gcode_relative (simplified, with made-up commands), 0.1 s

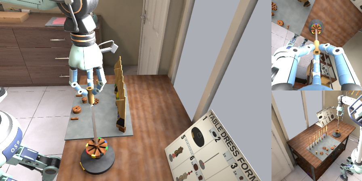R 451 -86 394, 1 -1 -100, 11 -99 1, 15, tips 0 -15 147, 13 8 146, -15 8 147. Base. Camera 554 -508 717, 8 79 -61, 100 -4 7

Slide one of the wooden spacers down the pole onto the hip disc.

G91 G1 X-0.8 Y-0.1 Z-4.1 A-0.5 B-0.1 C-0.4 S0.1
